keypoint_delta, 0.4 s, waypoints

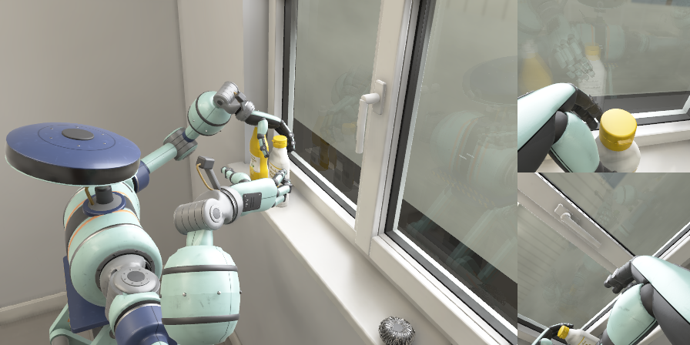R -8 452 828, -9 16 98, 99 13 7, 96, tips 15 -12 123, 21 106 124, 4 106 125, -13 107 122. L 59 599 1239, 29 80 -52, -87 -1 -49, 69, tips 15 -5 124, 21 -89 125, 4 -89 125, -12 -90 122. Camera 1849, 0 48 88, 100 0 0

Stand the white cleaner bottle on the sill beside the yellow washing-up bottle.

R500500500 L475424510498501498505501504t500502500i500499500m500499500r500499500
